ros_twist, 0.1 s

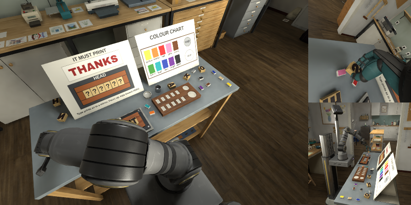R 365 369 76, 0 -3 -100, 84 54 -1, 26, tips 13 20 105, 18 58 105, 4 59 105. Base. Camera 3 122 665, 52 -30 -80, -50 -86 0

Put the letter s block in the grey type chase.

twist: {linear: {x: 0.012, y: -0.111, z: 0.004}, angular: {x: -0.03, y: -0.04, z: -1.59}}
gripper: {position: 0.010}
thumb: {thumb_x: 0.017, thumb_y: 0.001, thumb_z: 0.000}
index: {index_x: -0.008, index_y: -0.009, index_z: 0.005}
middle: {middle_x: 0.000, middle_y: 0.000, middle_z: 0.000}
cmd_vel: {linear: {x: 0.000, y: 0.000}, angular: {z: 0.00}}
